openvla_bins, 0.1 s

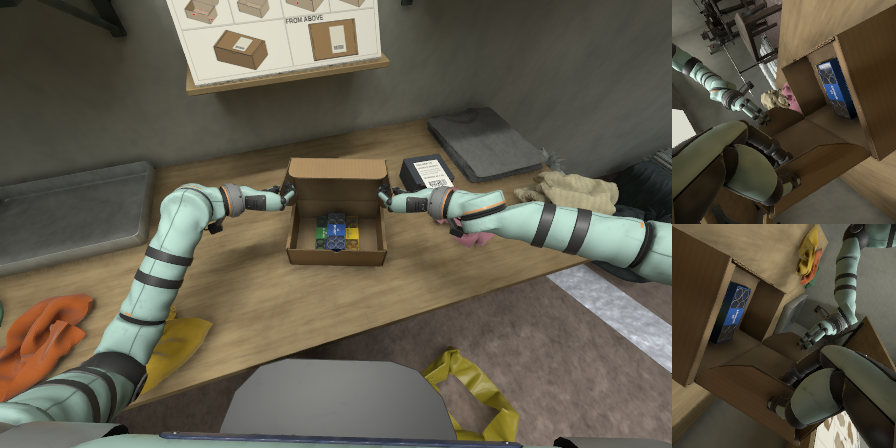R 119 -77 610, -27 -51 82, -96 24 -16, 0, tips 14 34 103, 18 44 105, 3 44 104. L -117 -80 612, 29 -50 81, -95 -27 17, 0, tips 13 -33 103, 19 -43 104, 3 -44 103. Base. Head 1 51. Camera 1434, 0 -58 -81

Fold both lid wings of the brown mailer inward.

124 131 128 132 135 138 1 128 128 128 128 128 128 128 128 128 132 131 128 132 122 119 0 128 128 128 128 128 128 128 128 128 128 128 128 128 128
